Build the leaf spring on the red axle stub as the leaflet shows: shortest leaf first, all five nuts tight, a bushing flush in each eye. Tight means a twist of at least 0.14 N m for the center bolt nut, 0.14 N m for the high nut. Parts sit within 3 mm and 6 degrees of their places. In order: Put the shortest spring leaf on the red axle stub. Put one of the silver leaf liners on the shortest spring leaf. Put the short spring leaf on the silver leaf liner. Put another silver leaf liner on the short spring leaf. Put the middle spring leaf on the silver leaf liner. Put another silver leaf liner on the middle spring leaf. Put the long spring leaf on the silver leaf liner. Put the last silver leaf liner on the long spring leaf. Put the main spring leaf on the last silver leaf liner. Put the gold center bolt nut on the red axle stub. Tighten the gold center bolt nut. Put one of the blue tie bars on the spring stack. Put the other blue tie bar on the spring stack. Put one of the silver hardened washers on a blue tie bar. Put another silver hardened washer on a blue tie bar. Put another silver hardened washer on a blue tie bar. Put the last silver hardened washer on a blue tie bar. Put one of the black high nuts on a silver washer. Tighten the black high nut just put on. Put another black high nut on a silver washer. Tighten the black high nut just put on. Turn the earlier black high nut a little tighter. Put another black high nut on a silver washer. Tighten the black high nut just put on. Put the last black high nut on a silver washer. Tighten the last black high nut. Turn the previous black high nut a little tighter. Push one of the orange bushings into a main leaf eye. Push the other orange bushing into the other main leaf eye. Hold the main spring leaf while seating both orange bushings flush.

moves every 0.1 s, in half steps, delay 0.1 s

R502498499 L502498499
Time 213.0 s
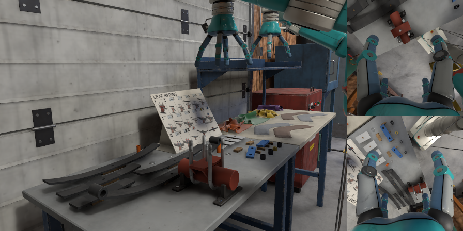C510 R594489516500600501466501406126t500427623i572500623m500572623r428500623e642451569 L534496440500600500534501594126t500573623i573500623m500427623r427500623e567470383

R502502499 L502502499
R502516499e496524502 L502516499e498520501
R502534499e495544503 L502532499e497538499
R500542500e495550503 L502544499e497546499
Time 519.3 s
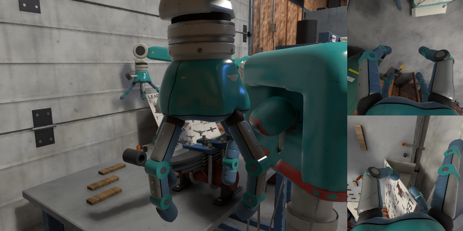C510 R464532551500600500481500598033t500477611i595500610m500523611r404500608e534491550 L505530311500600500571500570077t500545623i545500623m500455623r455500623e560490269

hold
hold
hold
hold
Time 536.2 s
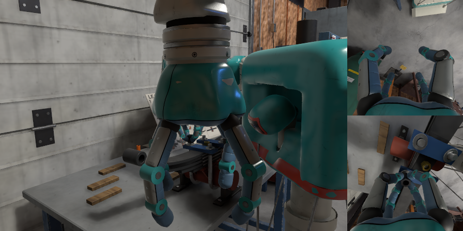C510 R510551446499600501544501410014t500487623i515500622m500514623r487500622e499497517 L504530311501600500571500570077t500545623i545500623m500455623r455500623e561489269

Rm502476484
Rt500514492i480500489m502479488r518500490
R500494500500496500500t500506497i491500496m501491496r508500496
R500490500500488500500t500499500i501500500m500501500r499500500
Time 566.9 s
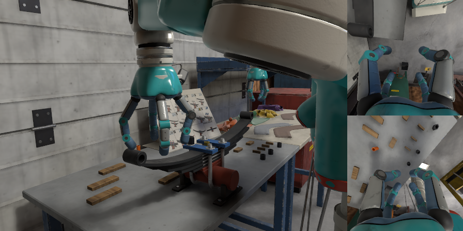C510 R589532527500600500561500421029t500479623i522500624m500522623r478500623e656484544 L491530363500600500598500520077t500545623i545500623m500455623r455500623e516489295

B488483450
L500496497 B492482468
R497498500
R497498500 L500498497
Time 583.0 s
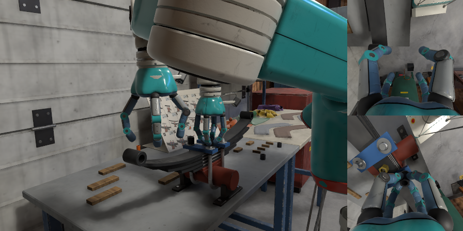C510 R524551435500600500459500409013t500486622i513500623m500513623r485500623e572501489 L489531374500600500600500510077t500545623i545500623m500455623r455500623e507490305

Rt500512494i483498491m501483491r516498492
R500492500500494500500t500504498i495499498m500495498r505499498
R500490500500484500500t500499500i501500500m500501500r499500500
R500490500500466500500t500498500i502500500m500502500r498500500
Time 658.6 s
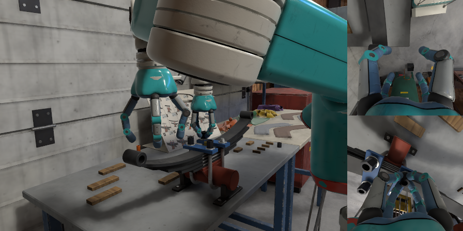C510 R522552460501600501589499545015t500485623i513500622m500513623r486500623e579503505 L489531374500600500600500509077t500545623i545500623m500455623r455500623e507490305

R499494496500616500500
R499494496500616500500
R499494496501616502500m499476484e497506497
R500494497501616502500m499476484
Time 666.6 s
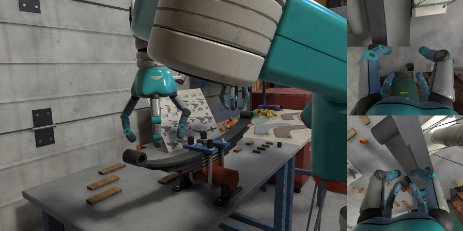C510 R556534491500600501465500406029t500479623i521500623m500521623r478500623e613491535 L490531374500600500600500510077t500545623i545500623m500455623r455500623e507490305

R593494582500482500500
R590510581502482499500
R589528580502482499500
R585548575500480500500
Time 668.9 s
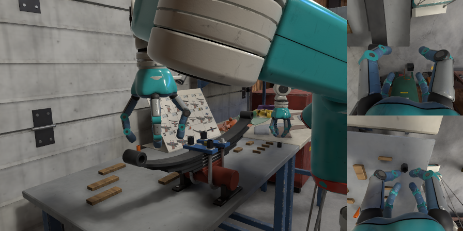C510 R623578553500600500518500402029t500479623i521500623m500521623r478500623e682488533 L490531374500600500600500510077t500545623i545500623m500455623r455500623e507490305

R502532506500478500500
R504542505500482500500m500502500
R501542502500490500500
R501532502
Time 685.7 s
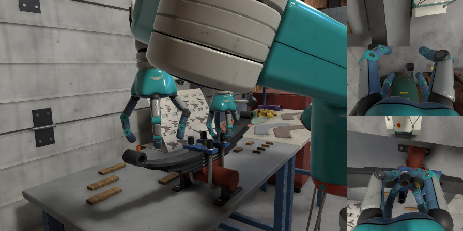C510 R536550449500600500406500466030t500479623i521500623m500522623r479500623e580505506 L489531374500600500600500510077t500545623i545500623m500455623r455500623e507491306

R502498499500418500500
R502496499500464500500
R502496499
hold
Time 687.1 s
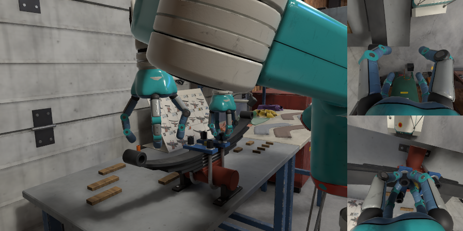C510 R535551449500600500402500480018t500483623i514500624m500514624r484500624e579506506 L489531374500600500600500510077t500545623i545500623m500455623r455500623e507491305

R503496500499616498500t500517491i478500485m500476484r524500485
R503496497499616498500r523500486
R503496497500616500500m500477485
R503494497500618500500e500504500
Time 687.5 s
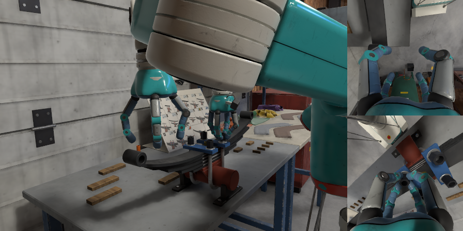C510 R535551449500600500430500571015t500485622i513500622m500513623r485500623e580506506 L489531374500600500600500510077t500545623i545500623m500455623r455500623e507491305

R503494497499618498500
R503496497499616498500
R503496497500616500500
R502494496500616500500
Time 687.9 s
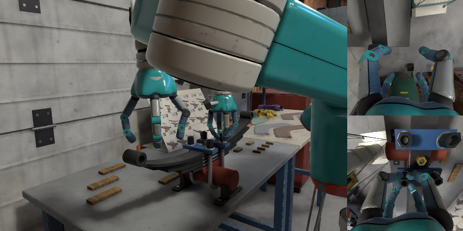C510 R535551449500600500500500600015t500485622i513500622m500513623r486500623e580506506 L489531374500600500600500509077t500545623i545500623m500455623r455500623e507491306

R502494496500616500500e499504498
R502496496500616500500
R502494496499616498500
R502494496499616498500
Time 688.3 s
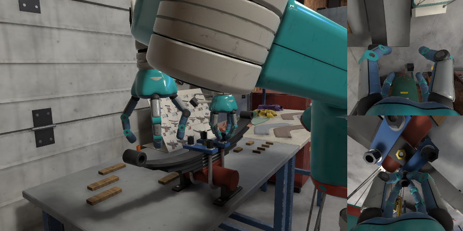C510 R536551449500600500578500563015t500485622i513500622m500513623r486500623e580507506 L490531374500600499600500509077t500545623i545500623m500455623r455500623e507491306

R502496496500618500500
R499496496500618500500e499510496
R499494496500616500500
R500494497500616500500
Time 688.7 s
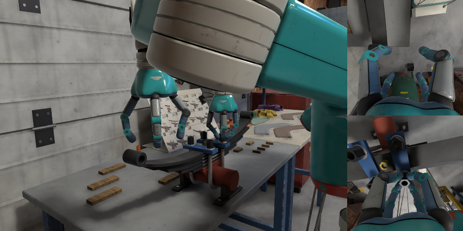C510 R536551449500600500598500480015t500485622i513500622m500513623r486500623e579508506 L489531374500600500600500510077t500545623i545500623m500455623r455500623e507491306

R500496497500616500500
R499494498500616500500
R499494498500616500500
R499494498499616498500
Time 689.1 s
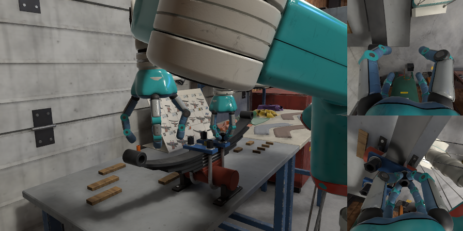C510 R536551449500600501546501411015t500485622i513500622m500513623r486500623e579509506 L490531374500600500600500510077t500545623i545500623m500455623r455500623e507491305

R500494500499616498500
R500494500500586500500
R502494499501538502500
hold
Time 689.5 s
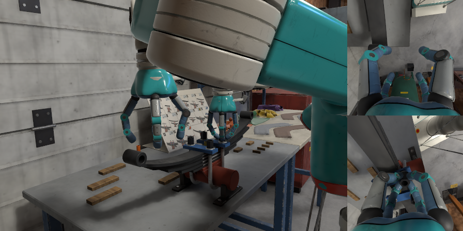C510 R536551449500600500469500405015t500485622i513500622m500513623r486500623e579509506 L489531374500600500600500509077t500545623i545500623m500455623r455500623e507491305

Ri479499487m499477485r522499486
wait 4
R500492500
hold
hold
R500494500500496500500t500511494i484499491m499483490r516499491
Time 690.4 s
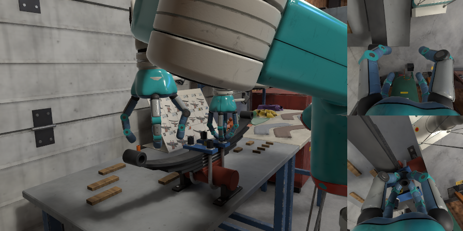C510 R536551449500600500465500406015t500485622i513500623m500513623r486500623e579509506 L489531374500600500600500510077t500545623i545500623m500455623r455500623e507491305

R500494500500486500500t500503499i495500498m500495498r505500498
R500492500500468500500t500499500i501500500m500501500r499500500
R500494500500450500500t500498500i502500500m500502500r498500500
R500494500498422501500t500497499i503500499m500503499r497500499
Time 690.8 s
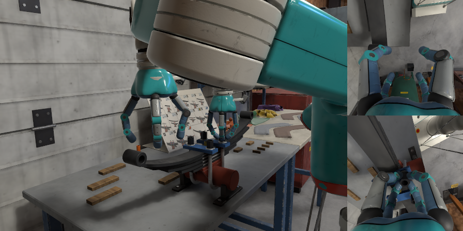C510 R536551449500600500477500403017t500484623i514500623m500514624r485500623e579509506 L490531374500600500600500510077t500545623i545500623m500455623r455500623e507491305

R503496500500398503500t500496499i504500499m500505499r496500499
R503498500501388502500t500497500i505500499m500506500r495500500
R502498499501388502500t500498501e499502498
R502496499500388500500t500499501
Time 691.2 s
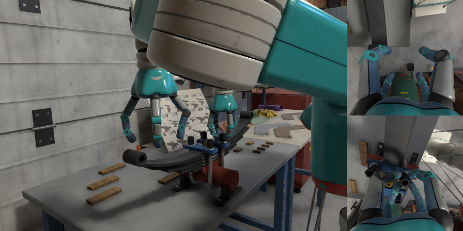C510 R535551449500600500555500417027t500480622i520500622m500520623r480500622e579508506 L490531374500600500600500510077t500545623i545500623m500455623r455500623e507491305

R502496499500386500500i501500501
R502496499501386502500m500501500
R502496499501386502500
R502496499500386500500
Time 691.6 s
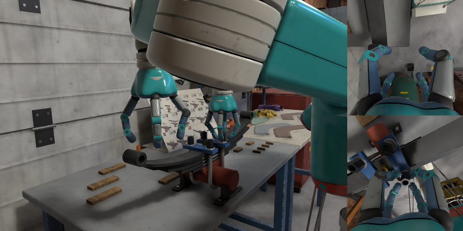C510 R535551449500600501597500477029t500479623i522500623m500521623r479500623e579507506 L489531374500600500600500510077t500545623i545500623m500455623r455500623e507491305

R503496500498386501500
R503496500498386501500
R502498499501386502500
R502498499501388502500
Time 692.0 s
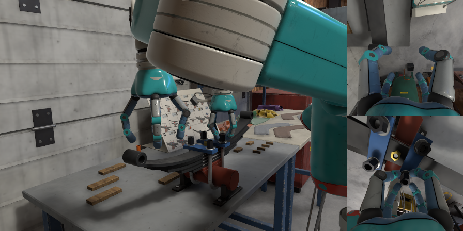C510 R536551449500600500573500568030t500479623i522500623m500522623r479500623e580506506 L490531374500600500600500510077t500545623i545500623m500455623r455500623e507491305

R502496499500386500500e501502502
R500496500500386500500
R502496499500388500500
R502496499501388502500
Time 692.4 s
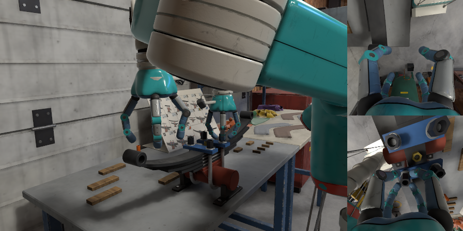C510 R536551449500600500506500600030t500479623i522500623m500522623r479500623e579506506 L490531374500600500600500510077t500545623i545500623m500455623r455500623e507491305

R502496499500386503500
R502496499498386501500
R500496500500386500500
R500496500501386502500
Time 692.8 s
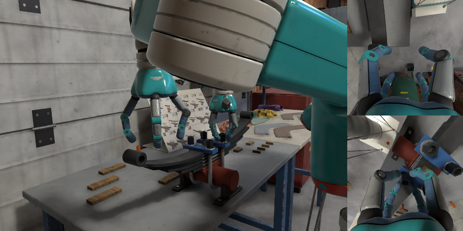C510 R536551449500600500428500569030t500479623i522500623m500522623r479500623e580506506 L490531374500600500600500510077t500545623i545500623m500455623r455500623e507491305

R502496499501386502500
R502496499500388500500e501504502
R502496499500388500500
R502498499500386500500
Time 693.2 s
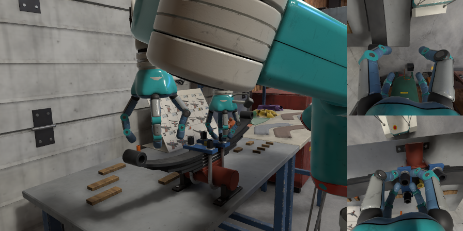C510 R536551449500600500401500490030t500479623i522500623m500522623r479500623e580506506 L490531374500600500600500510077t500545623i545500623m500455623r455500623e507491305

R502496499501394502500
R502496499501436502500
R502496499500478500500
hold
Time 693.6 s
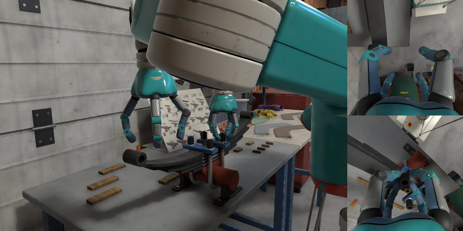C510 R536551449500600500431500428030t500479623i522500623m500522623r479500623e579505506 L490531374500600500600500510077t500545623i545500623m500455623r455500623e507491305

hold
R502496499500500500500
hold
Rt500505500i494500500m500495500r504500501
R502496499500502500500
R503496500500510500500t500505500i494500500m500495500r505500500
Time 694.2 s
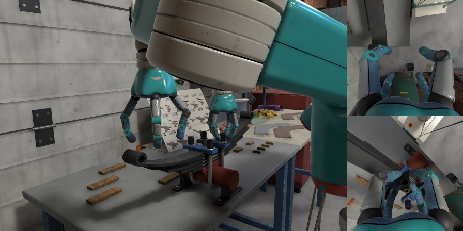C510 R535551449500600500432500427025t500481623i520500624m500520623r480500623e579505506 L489531374500600500600500510077t500545623i545500623m500455623r455500623e507491305

R503496500500520500500t500505500i494500500m500495500r506500500
R502498499500546500500t500505500i494500500m500495500r506500500
R502498499500584500500t500502500i499500499m500495500r501500500
R502498499500608500500t500504498i493500497m500495498r506500497
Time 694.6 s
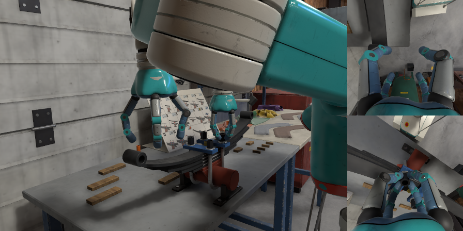C510 R536551449500600500410500457016t500485624i515500625m500515624r483500625e580505507 L490531374500600500600500510077t500545623i545500623m500455623r455500623e507491305

R500498500500614500500t500510494i484500491m500486492r516500491e500506500
R500498500499616498500t500516490i476500485m500478486r524500485
R502496499499616498500t500517490i474500483m500477485r525500484
R502496499500616500500i475500484r524500485
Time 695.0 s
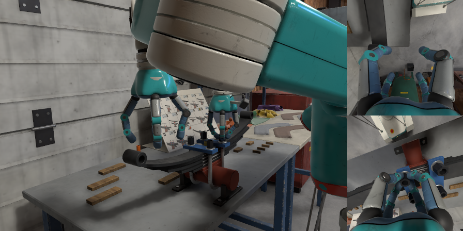C510 R536551449500600500405500532014t500487623i514500623m500514623r485500623e580506506 L490531374500600500600500510077t500545623i545500623m500455623r455500623e507491306

R502496499502616499500
R502496499500616500500
R502496499500616500500e501506502
R502496499500618500500
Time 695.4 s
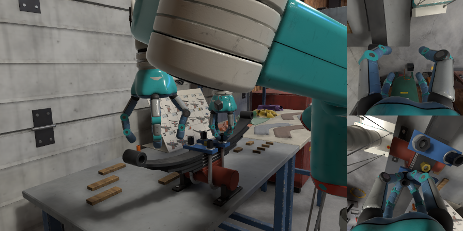C510 R536551449500600500465500594013t500487623i514500623m500514623r485500623e579506506 L489531374500600500600500510077t500545623i545500623m500455623r455500623e507491306

R502496499499616498500
R502496499499616498500
R502496499500618500500
R502496499502618499500
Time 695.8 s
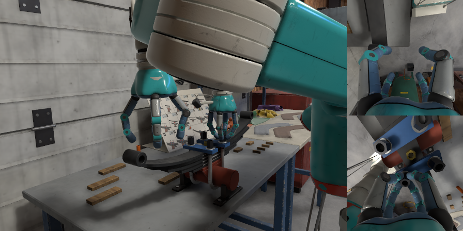C510 R535551449500600500560500580013t500487623i514500623m500514623r485500623e580507506 L489531374500600500600500510077t500545623i545500623m500455623r455500623e507491306

R502496499500616500500e500506500
R502496499500616500500
R502494499499616498500
R502494499499616498500
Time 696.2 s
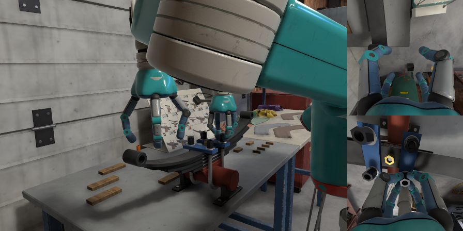C510 R536551449500600500600500504013t500487623i514500623m500514623r485500623e579508506 L489531374500600500600500509077t500545623i545500623m500455623r455500623e507491306

R502496499500616500500
R502496499500618500500e498510494
R500494497499618498500
R500496497499616498500
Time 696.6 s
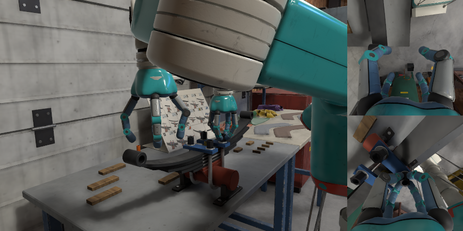C510 R536551449500600500574500432013t500487623i514500623m500514623r485500623e580509506 L489531374500600500600500510077t500545623i545500623m500455623r455500623e507491305

R502496499502616499500
R500494497502616499500
R500494497500616500500
R502496499498590501500
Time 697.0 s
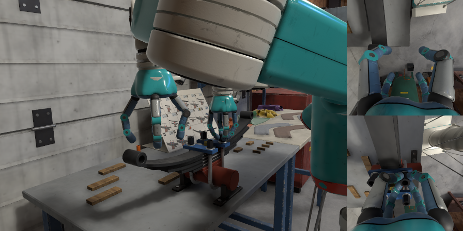C510 R536551449500600501494501400013t500487623i514500623m500514623r485500623e579509506 L489531374500600500600500509077t500545623i545500623m500455623r455500623e507490305

R502494499500542500500
R502494499500512500500
hold
Ri476499485m500477485r523499486
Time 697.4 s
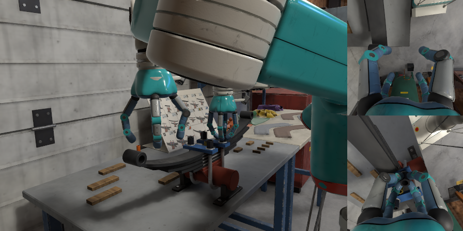C510 R536551449500600500464500407013t500487623i514500623m500514623r485500623e579510506 L489531374500600500600500509077t500545623i545500623m500455623r455500623e507490305

R502494499500496500500t500509496i487500494m500488494r513500494
R502494499500490500500t500499500i499500500m500499500r501500500
R502496499500478500500t500499500i501500500m500501500r499500500
R502496499500460500500t500498499i502500499m500502499r498500499
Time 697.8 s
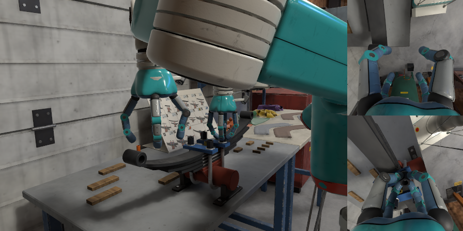C510 R536551449500600500470500405016t500485623i515500624m500515623r484500624e580510506 L489531374500600500600500510077t500545623i545500623m500455623r455500623e507490305

R502496499500436500500t500497499i503500499m500503499r497500499
R500496500500408500500t500495500i506500500m500506500r494500500
R500498500501392502500t500495500m500506500r496500500
R502498499501388502500i504500500m500504500
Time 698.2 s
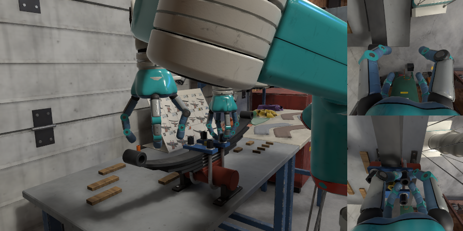C510 R535551449500600500536500407027t500480623i520500623m500520623r479500623e579508506 L489531374500600500600500510077t500545623i545500623m500455623r455500623e507490305

R502496499500386500500r499500500
R502496499498386501500
R502496499500386503500
R503496500501386502500e500504500
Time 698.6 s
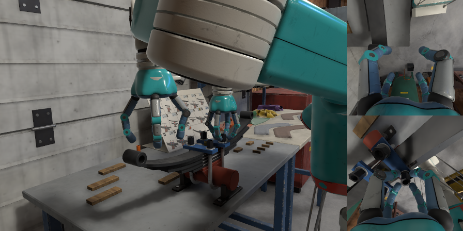C510 R536551449500600500594500467030t500478623i522500623m500522623r479500623e580507506 L489531374500600500600500510077t500545623i545500623m500455623r455500623e507490305

R502496499501386502500
R502496499500386500500
R500496500500386500500
R500496500500386500500
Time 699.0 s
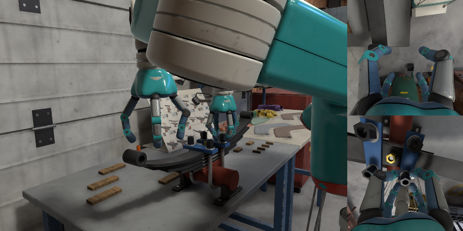C510 R536551449500600500591500541031t500478623i522500623m500522623r479500623e579508506 L489531374500600500600500509077t500545623i545500623m500455623r455500623e507491305

R502496499498386501500
R503496500500386503500
R503498500501386502500
R502496499500386500500
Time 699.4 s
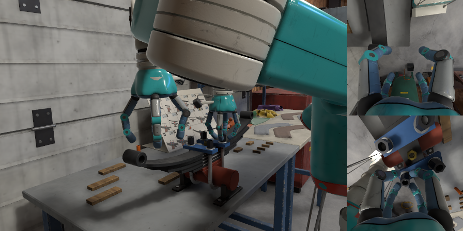C510 R536551449500600500527500596031t500478623i522500623m500522623r479500623e580507506 L489531374500600500600500510077t500545623i545500623m500455623r455500623e507491305

R500496497500386500500
R502496499501386502500
R502496499500386503500
R502496499498386501500e500506500
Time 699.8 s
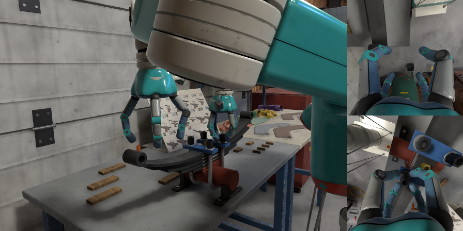C510 R536551449500600501444499583031t500478623i522500623m500522623r479500623e579506506 L489531374500600500600500510077t500545623i545500623m500455623r455500623e507491305

R502498499500386500500
R502498499500386500500
R502496499501388502500
R500496500501386502500
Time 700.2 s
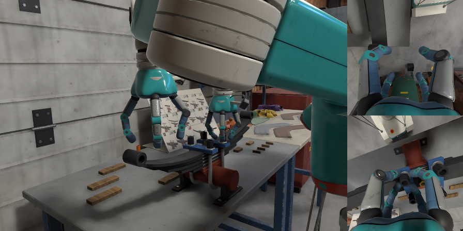C510 R536551449500600500401500511031t500478623i522500623m500522623r479500623e580506506 L489531374500600500600500510077t500545623i545500623m500455623r455500623e507491305

R500496500500386500500
R502496499500388500500
R503496500501412502500
R503496500501458502500
